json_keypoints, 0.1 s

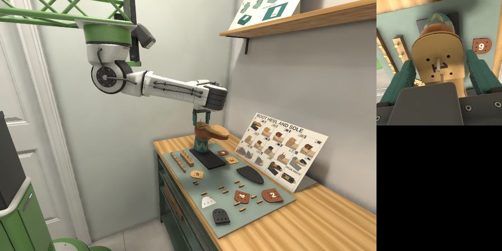R 813 186 1012, 0 0 -100, 100 0 0, 80. Base. Camera 286 -680 1365, 42 84 -35, 90 -44 2
{"arm": {"points": [813.2, 186.5, 1131.6, 762.7, 186.3, 1011.8, 862.9, 186.3, 1011.5]}, "base": [0.0, 0.0, 0.000]}

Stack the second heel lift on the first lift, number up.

{"arm": {"points": [813.3, 186.4, 1144.2, 760.0, 186.4, 1024.3, 866.1, 186.3, 1024.1]}, "base": [0.1, 0.0, 0.000]}
